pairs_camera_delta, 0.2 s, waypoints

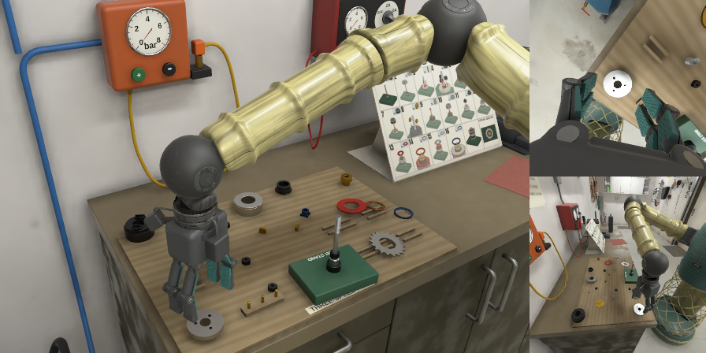R -100 185 792, 0 86 51, 59 -41 70, 75. Camera 654, 1 -86 -51

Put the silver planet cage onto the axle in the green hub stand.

position x=+0 y=+22 z=+12 rotation rx=+0.0 ry=-0.1 rz=+0.1
